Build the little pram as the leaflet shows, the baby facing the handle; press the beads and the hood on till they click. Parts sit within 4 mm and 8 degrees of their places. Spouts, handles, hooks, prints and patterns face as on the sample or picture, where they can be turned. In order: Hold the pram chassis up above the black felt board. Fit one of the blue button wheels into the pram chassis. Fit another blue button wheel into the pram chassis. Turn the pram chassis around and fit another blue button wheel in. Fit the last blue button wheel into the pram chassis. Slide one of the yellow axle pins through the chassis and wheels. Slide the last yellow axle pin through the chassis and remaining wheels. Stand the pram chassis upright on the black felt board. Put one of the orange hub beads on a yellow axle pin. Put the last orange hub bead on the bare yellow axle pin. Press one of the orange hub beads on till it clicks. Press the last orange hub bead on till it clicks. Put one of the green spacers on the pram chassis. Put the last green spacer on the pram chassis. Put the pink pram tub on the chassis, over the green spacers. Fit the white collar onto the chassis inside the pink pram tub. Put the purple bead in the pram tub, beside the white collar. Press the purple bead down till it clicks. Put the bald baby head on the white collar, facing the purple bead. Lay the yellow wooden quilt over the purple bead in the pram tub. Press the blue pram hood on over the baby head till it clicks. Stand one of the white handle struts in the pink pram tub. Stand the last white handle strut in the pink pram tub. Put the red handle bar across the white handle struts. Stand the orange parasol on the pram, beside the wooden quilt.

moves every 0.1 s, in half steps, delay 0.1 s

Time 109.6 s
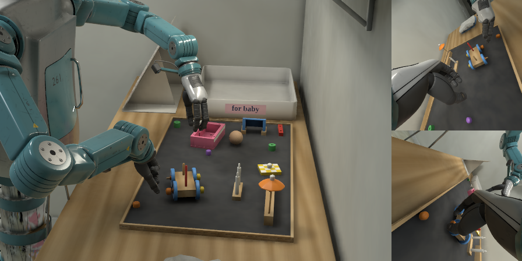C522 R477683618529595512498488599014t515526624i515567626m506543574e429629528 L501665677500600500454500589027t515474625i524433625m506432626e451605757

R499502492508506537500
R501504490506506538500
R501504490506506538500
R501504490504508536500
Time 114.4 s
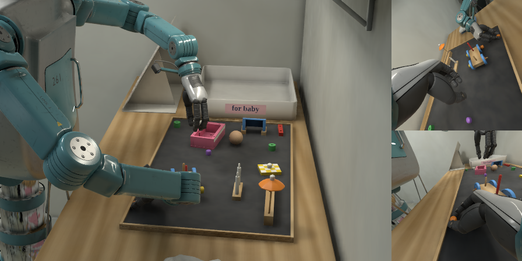C522 R466692612427564523530500595004t515532624i515559626m506544567e440635545 L501665676500600500452500588021t515471625i524434625m506435626e452605757

R505458506501498488500t501508498i502491497m500500497 L508512481499478510500t500494500i500504500m500506500
R503450512500498480500t501506499i501494498m500501498e499474466 L512516475499470512500t500495500i500504500m500506500
R504460518501496472500m500501499e497476468 L513518473501464514500t500495500i500504500m500506500
R504474522501496466500t501507498m500500501 L513518471502464516500t500495499i500504500m500506499
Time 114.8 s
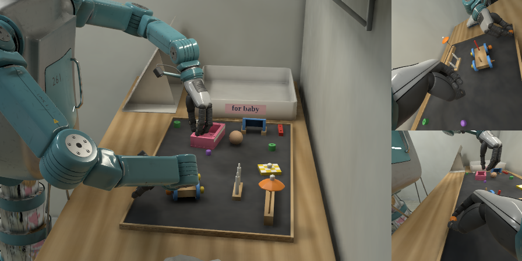C522 R467684614436574522528496596006t515531625i516560626m506545564e439630539 L503668671491600500435494576009t515464625i524439625m506442626e456609752

R504486524500496464500 L513518471504464516500t500495499i500505500m500506499
R506490523500494464500 L513516473503464514500t500495500i500505500m500505500
R504494524500494464500 L513516471503466514500i500505500m500504500
R504494524500494464500 L513518471506466516500t500497500i500505500
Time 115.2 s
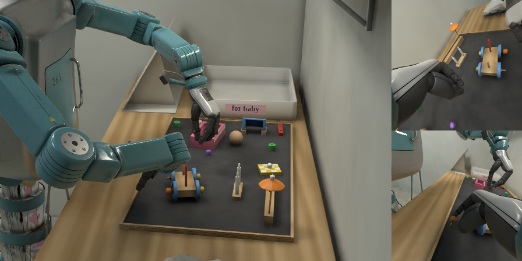C522 R469682619455587520523490597005t516532624i516560626m506544565e438629536 L505671666481598498421486559000t515459624i524444625m506448625e460612746

R504496524500494462500 L513518471508466515500t500499500i500502500m500501500
R504496524498494462500m500500501 L513518471508466515500t500495498i499502499m500503499
R502496524498494464500 L513518473510466515500t501490497i499503499m500505498
R504494524496494464500e504492496 L513518473510466515500t501489496i499504498m499506497
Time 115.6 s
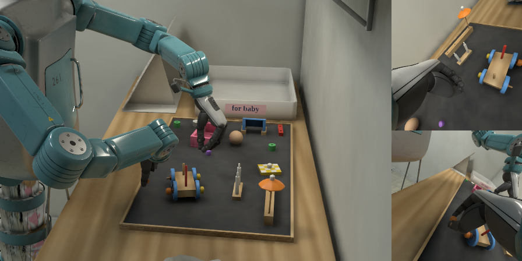C522 R471681624483597517514485598005t516532624i516560626m506544566e437628535 L508676659468595497410471533000t516457624i524447625m507449625e467617733

R504496524496494464500e506492499 L513518471512466515500t500496499i500501500m500502499
R504496524496494464500e502500502 L513518471512468517500
R502496524496494462500 L513518471512468517500m500502499
R502498524494494462500 L513518471514468515500
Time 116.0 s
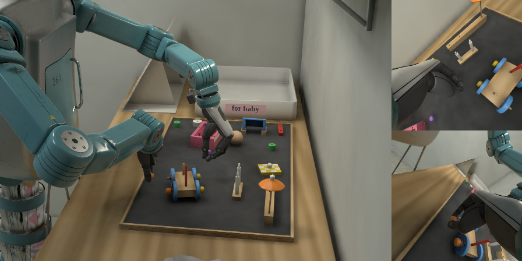C522 R472680629506599515506485599005t516532624i516560626m506544566e438627535 L510679653459591496409459510000t516457624i524447626m507449625e471619724

R504498524494494464500 L511518471515470515500
R504498524494494464500 L511520471516470517500
R504500524492494463500 L505528471515470515500
R504500524492494463500 L495536474513476513500e504502437
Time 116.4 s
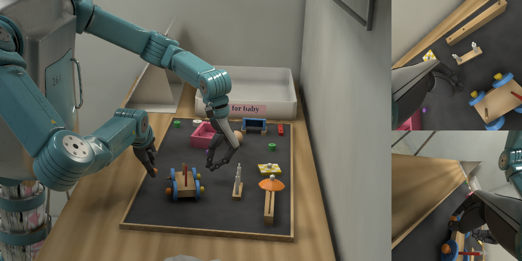C522 R474680634535593510497490599005t516532624i516560626m506544566e437632538 L512684646448585495417448481000t516457624i524447626m507449625e475620705

R504502524492494465500 L488532485509486507500
R504506522491494465500 L487522495
R504520522491494467500 L490512499
R504532520493496471500 L498504500
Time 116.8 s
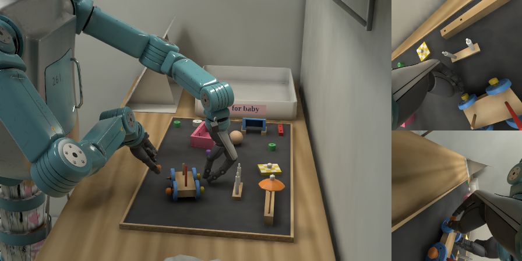C522 R476681639558581507491498600005t516532624i516560626m506544566e434638543 L510689644445584495420446474000t516457624i524447626m507449625e475621700

R501532512496498482500
R500526502
hold
R500506500
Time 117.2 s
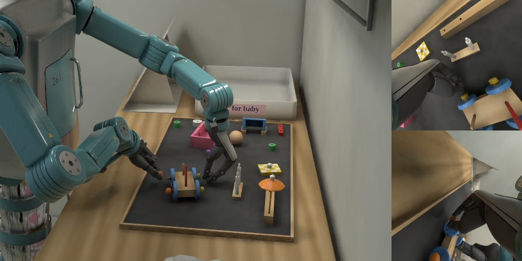C522 R477686641564577506490500600005t516532624i516560626m506544566e431642545 L510689644446584495420446474000t516457624i524447626m507449625e475621700

Lt500497499
hold
Lm499502499
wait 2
R502502498 L496500498t500496499m500502499
R506506497498498502500 L494500499
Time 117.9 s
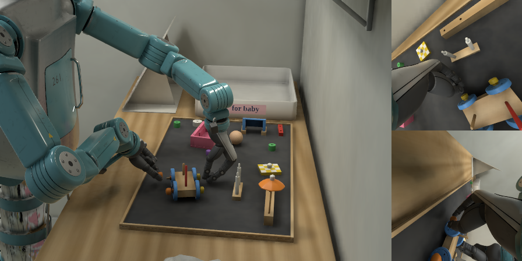C522 R477687641564577506490500600005t516532624i516560626m506544566e431642545 L510689644446584495420446474000t516457624i524447626m506449625e475621700

R510508499 L492500499
R514508501500498502500 L494500499500498500500
R514506501500498502500 L496500498
R514502501
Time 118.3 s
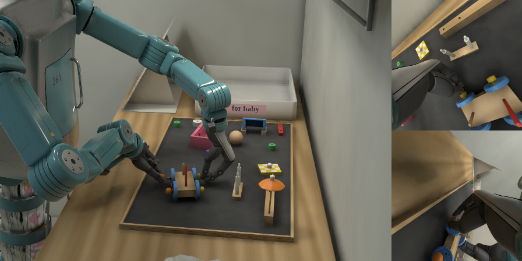C522 R479688640562578507489501599005t516532624i516560626m506544566e433641545 L508689644446584494420446474000t516457624i524447626m506449625e475622701

R512500501
R510498501
hold
hold
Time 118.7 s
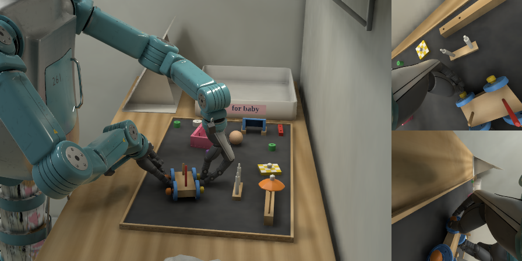C522 R481688641562578507488501599005t516532624i516560626m506544566e435640546 L508689644446584494420446474000t516456624i524447626m506449625e475622701

hold
Rt500503499i500497499
Rt499500500i500499500
Rt500499500i500501500
Rt500498500i500502500
Rt500498500i500502500
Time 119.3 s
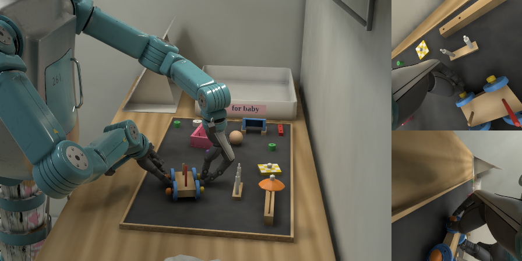C522 R481688641562578507488500599008t516530625i515562626m506544566e435640546 L508689643446584494420446474000t516456624i524447626m506449625e475622701

Rt500497500i499503500
Rt500495500i500507500m500500502
Rt500497500i500505499m500498504
Rt500499500m500499504
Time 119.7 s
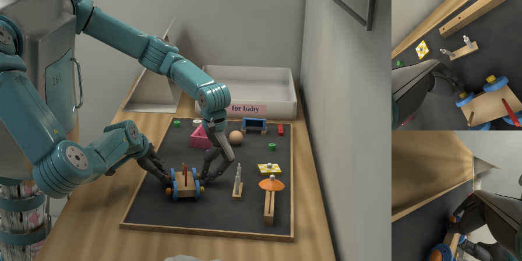C522 R481688641562578507488501599014t516526625i515567626m506544568e435640546 L508689643446584494420446474000t516456624i524447626m506449625e475622701

Rm500499504
hold
Rm500500502
Rm500501502
Ri500499500
hold
R496496498 L504494502
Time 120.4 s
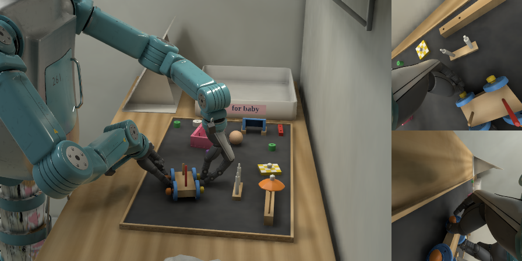C522 R481688641562578507488500599014t516526625i515568625m507543574e435640546 L508689643446584494420446474000t516456624i524447626m506449625e475622701

R488486499 L514486503
R483472496502504502500t500495500i500506500 L519476508496506496500
R481458490509510507500t500489500i500511500 L516466517489518491500
R487458487513518511500t500484500i500516500 L508464523486526485500
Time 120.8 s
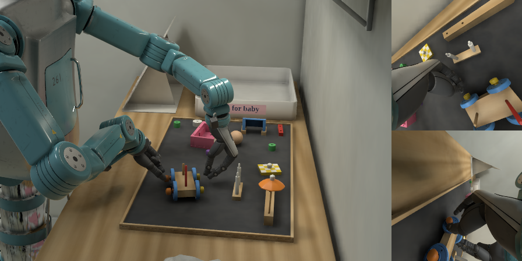C522 R478683639561579507492497600021t515522625i516573625m507544574e433640544 L511684645448585494417448481000t516456624i524447626m506449625e476620704

R503470488515524515500t500482500i500517500 L499472526484530483500
R513482487518526516500t500482500i500517500 L491482527484530483500
R517486486520528518500t500482500i500517500 L489484527486532485500
R517488486518530518500t500484499i500515499 L489482527486532485500
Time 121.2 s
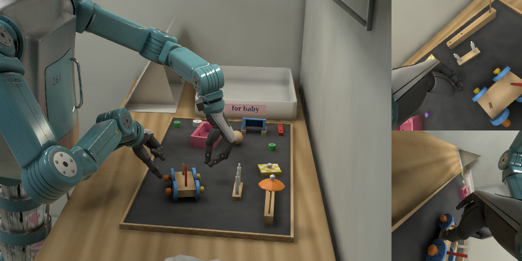C522 R479678637552585507512485598056t515499625i515596626m506544574e429641542 L511680651458591496409458506000t516456624i524447626m506449625e473619719

R517488486516530517500 L489482527486532483500
R517490486516530517500 L489482527488532483500
R517492486516530517500 L489482527490534485500
R519492486514530517500 L489484527490534485500
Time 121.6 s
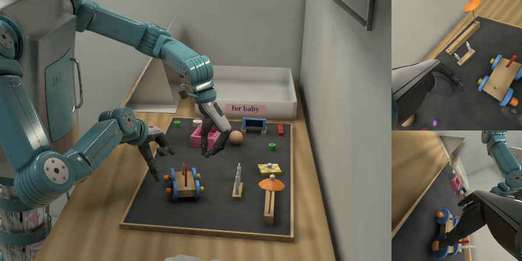C522 R483676634542591507536476590069t516490624i515604624m507544574e425644543 L509676657469595497410471532000t516456624i524447626m506449625e468617732

R517492486512530517500 L489484527490534485500e479482550
R517494486512532517500 L489482527493534487500
R517494486512532515500 L491482527495534486500
R517496486510532515500 L490482525494534484500
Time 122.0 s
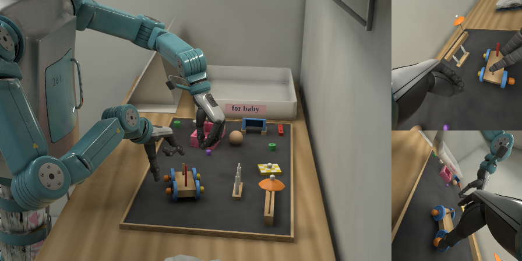C522 R486675630531595507559475577069t515489623i515604624m506544574e422648546 L507672663479598498418484555000t516456624i524447626m506449625e463614742

R517496486510532517500 L489484527494534484500
R517496486508534517500e500508520 L489484527495536486500
R517496486508534517500 L489484527497536486500
R517498486508532517500 L489484527498534484500
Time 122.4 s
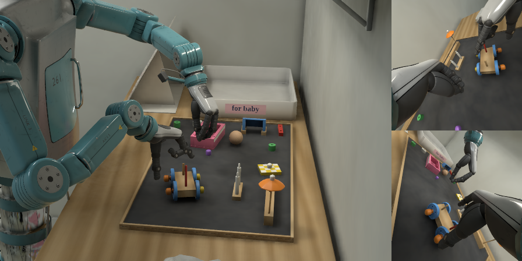C522 R489674627521598507579479558069t515489623i515604624m506544574e422650550 L505668669490599499435495575000t516456624i524447626m506449625e458610750

R517498486506532516500 L489484527501534486500
R517498486504534516500 L490486523501530488500
R517498486504534518500 L494490517499522490500
R519502486502534518500 L497494508499514494500
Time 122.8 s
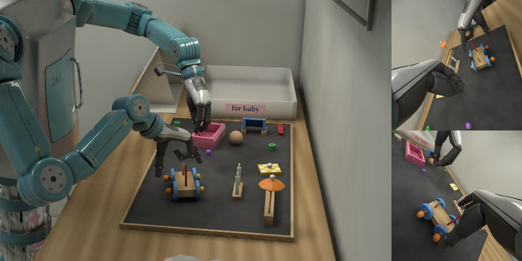C522 R492674624510599507593488536069t515489623i515604624m506544574e423652557 L503665674500600499452500588000t516456624i524447626m506449625e453606755

R519506486502534516500 L498496504
R515520488501530514500
R509540493499524512500 L500500500
R506544497499514508500
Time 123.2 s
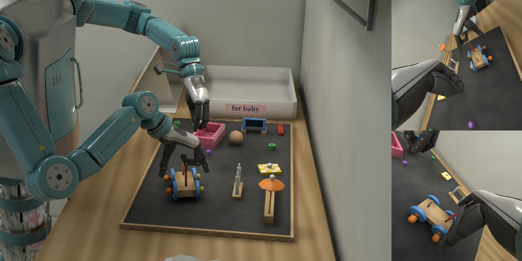C522 R495678622500600507599499514069t515489623i515604624m506544574e425653563 L503665674501600500454501589000t516456624i524447626m506449625e453606755

R504534502
R502522500500502500500
hold
R498502500
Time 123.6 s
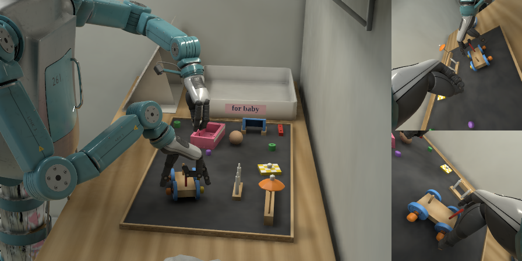C522 R496683622499600507599501511069t515489623i515604624m506544574e423654564 L503665674501600500454501589000t516456624i524447626m506449625e453606755

hold
hold
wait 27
R500506502t500502501i500498501
R500512502t500498500i500502500
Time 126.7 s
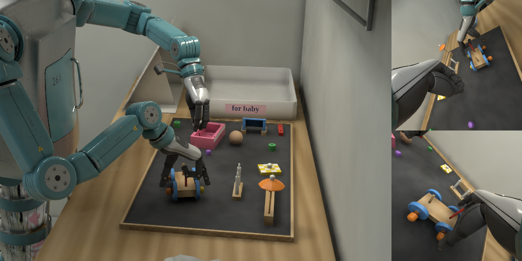C522 R495683622499600507599500511069t515489623i515604624m506544574e423654564 L503665674501600500454501589000t516456624i524447626m506449625e453606755

R500518504
R500520504
R500518502
R500514502
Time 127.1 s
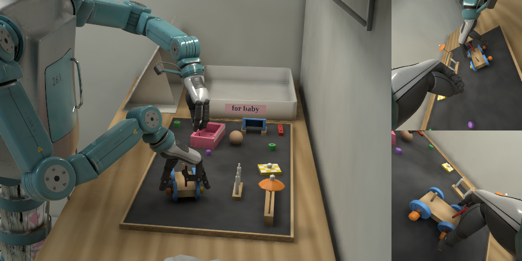C522 R495687623499600507599501511071t516488623i515604624m506544574e422654565 L503665674501600500454501589000t516456624i524447626m506449625e453606755

hold
hold
hold
Rt500511502i500494501
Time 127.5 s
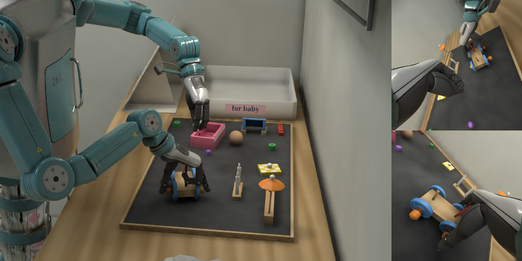C522 R495689623499600507599500511071t515488623i515604624m506544574e422655565 L503665674501600500454501589000t516456624i524447626m506449625e453606755

hold
Rt500505502i500497501
R500502500t500508502i500496501
Rt500514503i500492502m500500497
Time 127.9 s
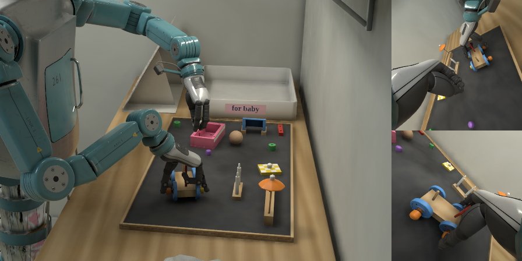C522 R495688623499600507599500511068t516489623i515601625m506544574e422655565 L503665674501600500454501589000t516456624i524447626m506449625e453606755

Rt500517503i500488503
Rm500500497
Rt499515503i500487503m500500497
Rm500500497
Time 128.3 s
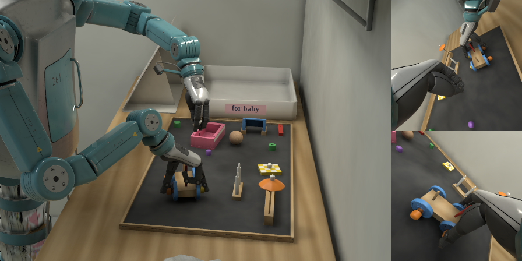C522 R495688623499600507599501511066t516492624i515601625m507544571e422655565 L503665674501600500454501589000t516456624i524447626m506449625e453606755

Rm500500497
Rm500500497
Rm500500497
Rm500500497
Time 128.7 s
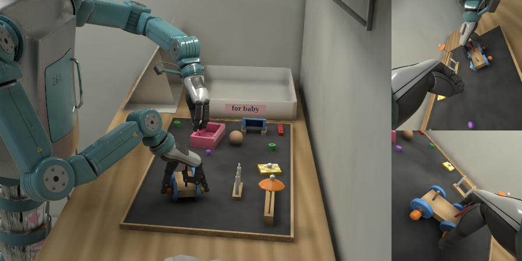C522 R495688623499600507599500511066t515492624i515601625m507544567e422655565 L503665674501600500454501589000t516456624i524447626m506449625e453606755

Rm500500497
Rm500501498
hold
Rm500501499
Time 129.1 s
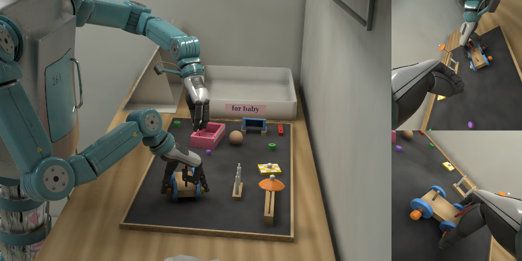C522 R495688623499600507599500511066t515492624i515601625m507545563e422655565 L503665674501600500454501589000t516456624i524447626m506449625e453606755

hold
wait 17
Rt500514502
hold
hold
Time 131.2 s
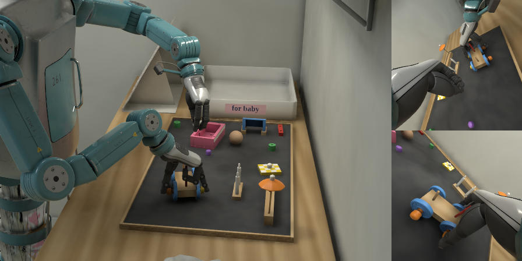C522 R495688623499600507599500511066t515492624i515601625m507545563e422655565 L503665674501600500454501589000t516456624i524447626m506449625e453606755

hold
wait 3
Ri500487503
hold
hold
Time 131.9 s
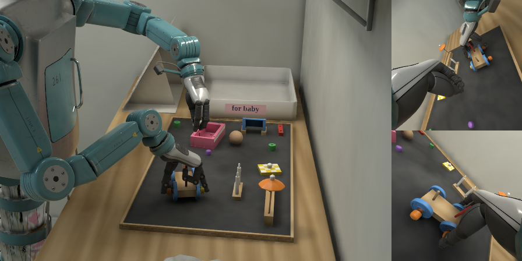C522 R495688623499600507599500511066t515492624i515601625m507545563e422655565 L503665674501600500454501589000t516456624i524447626m506449625e453606755

hold
hold
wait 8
Rt500521503i500481503
Rt500524503i500478503
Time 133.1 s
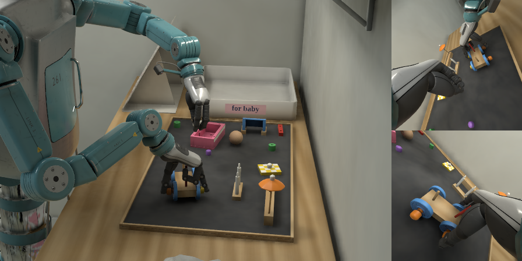C522 R495688623499600507599500511066t515492624i515601625m507545563e422655565 L503665674501600500454501589000t516456624i524447626m506449625e453606755

Rt500525503i500478503
hold
hold
Ri501479503
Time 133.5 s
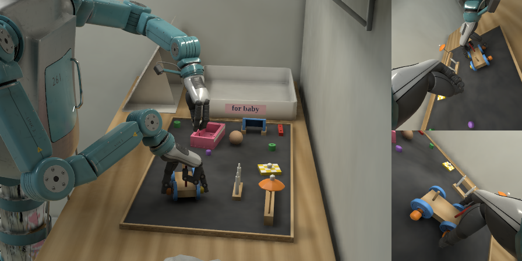C522 R495688623499600507599500511064t516493624i515599626m507545563e422655565 L503665674501600500454501589000t516456624i524447626m506449625e453606755

hold
Rt500527502i501476503
Rt501533502i501469503
Rt501534501i501468502
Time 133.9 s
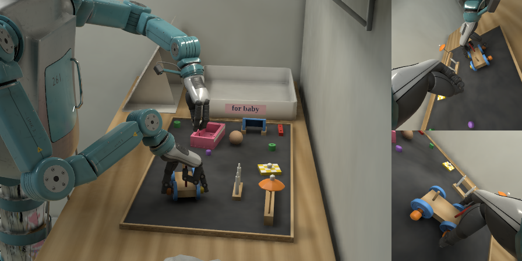C522 R495688623499600507599501511064t516493624i515599626m507545563e422655565 L503665674501600500454501589000t516456624i524447626m506449625e453606755

Rt500533501
R500506498498500500500t497521498i499479499
Rt497522497i500480498
hold
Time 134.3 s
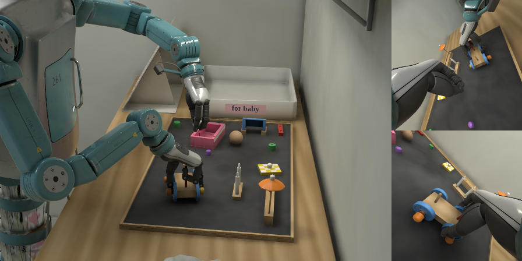C522 R496688623499600508599500511040t520509626i517585628m506545562e422655565 L503665674501600500454501589000t516456624i524447626m506449625e453606755

R500504500t496523497i500479498
Rt496523497i500478497
Rt496524497
Rt497516499i499485499
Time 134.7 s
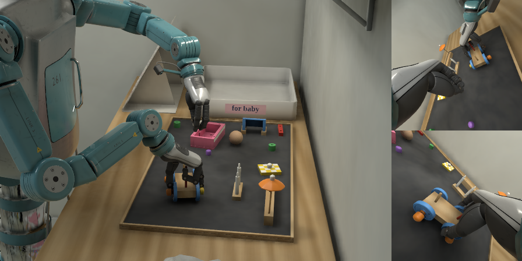C522 R496688623499600508599500511040t521510626i518584628m506545562e422655565 L503665674501600500454501589000t516456624i524447626m506449625e453606755

Rt499503500i499497500
Rt500499500i500500501m500500501
Rt500498500i500501501m500500501
R500502500t499498500i500501500m500500501
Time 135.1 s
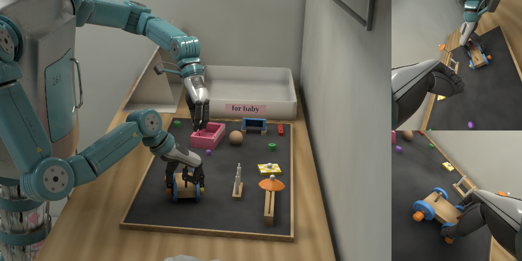C522 R496688623499600508599500511042t522508626i519587628m506545562e422655565 L503665674501600500454501589000t516456624i524447626m506449625e453606755

Rt498498500i499501500m500501500
Rt496488499i498509498m500500502
Rt493482498i497516497m500499505
Rt491480496i497518495m500499511
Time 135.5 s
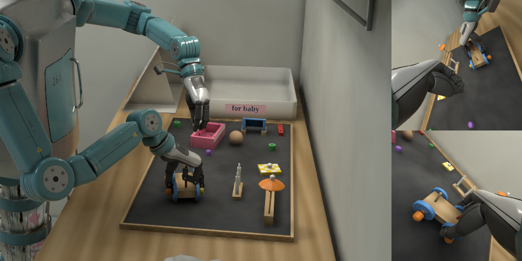C522 R496688623499600507599500511047t523506626i519590628m506545562e422655565 L503665674501600500454501589000t516456624i524447626m506449625e453606755

Rt490484495i496515495m500499509
Rt495493497i498506497m500499509
Rt500501501i499498501m500501508
R500498500t502503501m500502508
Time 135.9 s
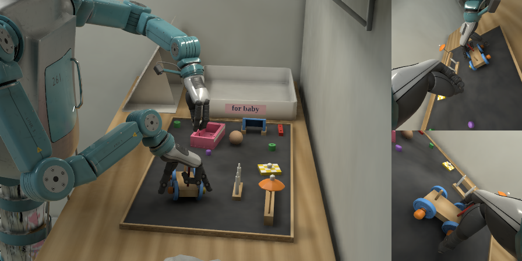C522 R495689623499600507599500511075t513485621i515608623m506542574e422655565 L503665674501600500454501589000t516456624i524447626m506449625e453606755

R500492500i501498501
R502484500t501508502i501497501m500501499
R502470498t500511503i500493502m500499496e516492494
R502460498t500504501i500496501m500499495
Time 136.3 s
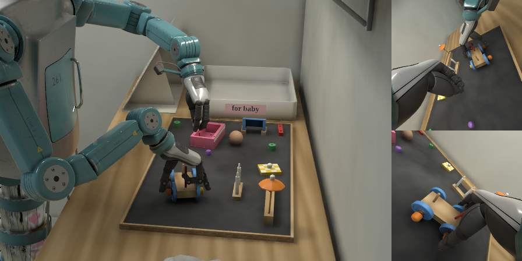C522 R495686623499600507599500511068t515491623i516604624m506544578e423654564 L503665674501600500454501589000t516456624i524447626m506449625e453606755

R502462498t500499500i500499500
R500470498i500501500
R500484498
Rt500499500
